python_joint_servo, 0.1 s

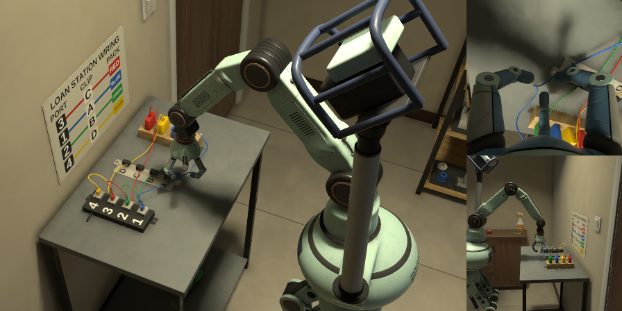R joints 7 35 102 2 36 -2, 483 -65 60, -1 1 -100, 99 -12 -1, 36, tips 0 -26 133, 22 13 133, -22 13 133. Torso joints 290. Base. Camera -50 1118 1435, 22 -68 -70, -93 -36 5
arm.servo_j([0.131, 0.613, 1.787, 0.035, 0.633, -0.040])
arm.gripper.move(0.036)
arm.move_thumb(0.000, -0.026, 0.133)
arm.move_index(0.022, 0.013, 0.133)
arm.move_middle(-0.022, 0.013, 0.133)
torso.move(0.290)
base.move(0.000, 0.000, 0.000)

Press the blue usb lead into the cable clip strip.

arm.servo_j([0.124, 0.635, 1.779, 0.037, 0.616, 0.156])
arm.move_middle(-0.023, 0.013, 0.133)
